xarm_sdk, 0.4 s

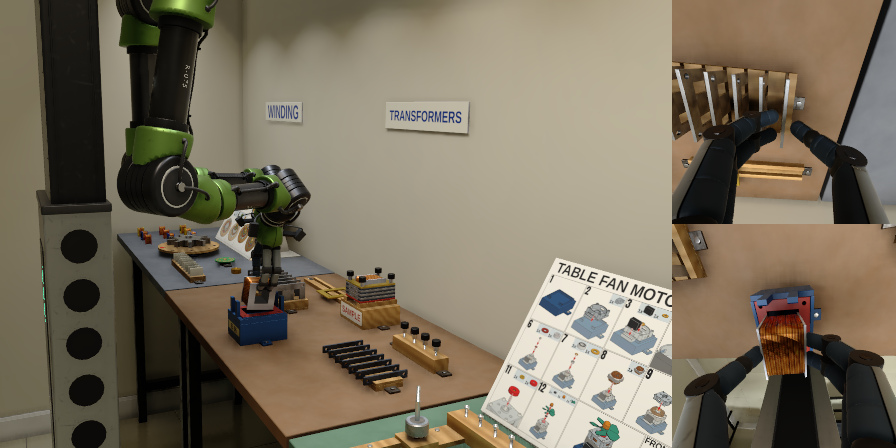R 270 -7 955, -12 11 -99, -1 -99 -11, 41, tips 0 -29 145, 12 29 146, -12 29 146. L 404 340 918, 0 0 -100, 0 100 0, 13, tips 0 16 145, 12 -14 146, -12 -15 147. Base. Camera -216 -1375 1340, 44 88 -17, 90 -44 2
right.set_servo_cartesian([270.3, -6.7, 954.8, -173.5, 7.1, 0.1])
right.set_gripper_position(277)
right.move_thumb(0.0, -29.4, 144.9)
right.move_index(11.5, 28.8, 146.0)
right.move_middle(-11.5, 28.7, 146.0)
left.set_servo_cartesian([404.0, 340.4, 917.8, -180.0, 0.0, 179.8])
left.set_gripper_position(90)
left.move_thumb(0.0, 15.8, 145.3)
left.move_index(11.5, -14.5, 146.5)
left.move_middle(-11.5, -14.8, 146.7)
base.move(0.0, 0.0, 0.0)

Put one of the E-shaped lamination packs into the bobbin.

right.set_servo_cartesian([271.3, -5.5, 956.4, -173.5, 7.6, 0.1])
right.set_gripper_position(179)
right.move_thumb(0.0, -8.5, 138.7)
right.move_index(11.5, 11.6, 141.0)
right.move_middle(-11.5, 10.7, 140.6)
left.set_servo_cartesian([403.0, 341.7, 907.1, -180.0, 0.0, 179.8])
left.set_gripper_position(93)
left.move_thumb(0.0, 16.0, 145.3)
left.move_index(11.5, -14.4, 146.4)
left.move_middle(-11.5, -14.8, 146.2)
